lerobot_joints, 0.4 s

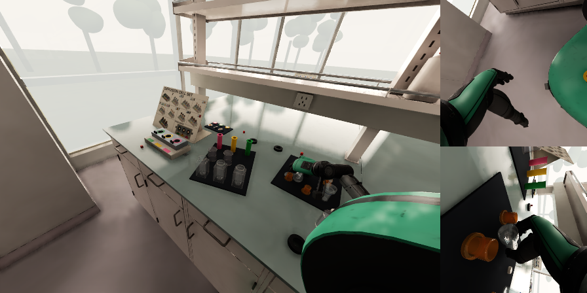R joints -28 38 49 102 54 -45 -60, 352 -671 876, 20 -64 -74, 95 30 1, 24, tips 15 25 124, 23 64 125, 6 64 125, -10 40 65, -21 39 58. L joints -24 9 0 59 3 0 -4, 131 312 419, -13 16 -98, -99 7 14, 96, tips 15 12 123, 21 -106 124, 4 -106 125, -13 -107 122, -28 -104 102. Torso joints 270. Base. Head -32 28. Camera 121 -48 1344, 70 -47 -54, -53 -85 5
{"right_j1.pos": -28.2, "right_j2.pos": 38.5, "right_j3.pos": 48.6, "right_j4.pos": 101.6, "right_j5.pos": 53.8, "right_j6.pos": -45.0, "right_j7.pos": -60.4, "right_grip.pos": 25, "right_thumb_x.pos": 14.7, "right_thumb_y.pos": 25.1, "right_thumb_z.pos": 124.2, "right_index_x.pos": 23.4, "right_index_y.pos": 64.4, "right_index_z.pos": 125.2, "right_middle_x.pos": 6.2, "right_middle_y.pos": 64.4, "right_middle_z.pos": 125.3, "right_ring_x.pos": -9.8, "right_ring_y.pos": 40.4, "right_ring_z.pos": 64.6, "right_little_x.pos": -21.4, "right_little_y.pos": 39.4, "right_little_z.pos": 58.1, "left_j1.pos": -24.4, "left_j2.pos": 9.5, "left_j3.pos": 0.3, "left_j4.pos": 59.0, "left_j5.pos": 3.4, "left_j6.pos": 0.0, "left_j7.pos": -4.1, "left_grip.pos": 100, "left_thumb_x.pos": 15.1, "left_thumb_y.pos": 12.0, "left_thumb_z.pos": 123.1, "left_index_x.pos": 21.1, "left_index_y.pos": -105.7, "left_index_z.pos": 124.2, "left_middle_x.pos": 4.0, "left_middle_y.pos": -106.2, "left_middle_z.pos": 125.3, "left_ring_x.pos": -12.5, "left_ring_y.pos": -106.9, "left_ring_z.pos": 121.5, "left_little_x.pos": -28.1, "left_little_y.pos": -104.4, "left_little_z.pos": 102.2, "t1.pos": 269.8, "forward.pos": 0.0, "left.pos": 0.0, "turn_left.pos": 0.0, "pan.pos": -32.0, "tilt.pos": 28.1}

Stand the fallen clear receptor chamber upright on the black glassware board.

{"right_j1.pos": -28.2, "right_j2.pos": 41.9, "right_j3.pos": 51.6, "right_j4.pos": 100.3, "right_j5.pos": 59.4, "right_j6.pos": -51.5, "right_j7.pos": -59.1, "right_grip.pos": 9, "right_thumb_x.pos": 15.4, "right_thumb_y.pos": 38.0, "right_thumb_z.pos": 120.8, "right_index_x.pos": 23.2, "right_index_y.pos": 60.6, "right_index_z.pos": 123.8, "right_middle_x.pos": 5.6, "right_middle_y.pos": 57.6, "right_middle_z.pos": 122.4, "right_ring_x.pos": -9.8, "right_ring_y.pos": 40.3, "right_ring_z.pos": 60.6, "right_little_x.pos": -21.0, "right_little_y.pos": 39.9, "right_little_z.pos": 54.4, "left_j1.pos": -24.4, "left_j2.pos": 9.4, "left_j3.pos": 0.4, "left_j4.pos": 59.0, "left_j5.pos": 3.4, "left_j6.pos": 0.0, "left_j7.pos": -4.1, "left_grip.pos": 100, "left_thumb_x.pos": 15.0, "left_thumb_y.pos": 12.0, "left_thumb_z.pos": 123.1, "left_index_x.pos": 21.1, "left_index_y.pos": -105.7, "left_index_z.pos": 124.2, "left_middle_x.pos": 4.0, "left_middle_y.pos": -106.2, "left_middle_z.pos": 125.3, "left_ring_x.pos": -12.6, "left_ring_y.pos": -106.9, "left_ring_z.pos": 121.5, "left_little_x.pos": -28.2, "left_little_y.pos": -104.4, "left_little_z.pos": 102.2, "t1.pos": 269.8, "forward.pos": 0.1, "left.pos": 0.0, "turn_left.pos": 0.0, "pan.pos": -32.0, "tilt.pos": 28.1}
